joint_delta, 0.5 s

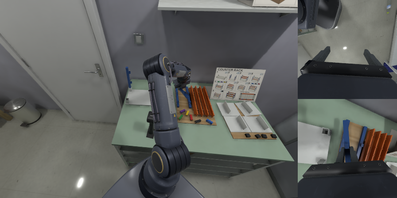R joints 20 45 -66 81 49 40 117, 329 -708 112, 12 -34 -93, -51 -83 24, 16. L joints 43 -30 -22 123 -21 67 -39, 90 440 253, 0 0 -100, -34 94 0, 110. Torso joints 413. Base. Head -45 48. Camera 27 -57 742, 47 -47 -75, -71 -71 0

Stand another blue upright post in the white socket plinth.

R417549394439356631502484 L500501499501500499500500 B500500500 E501500
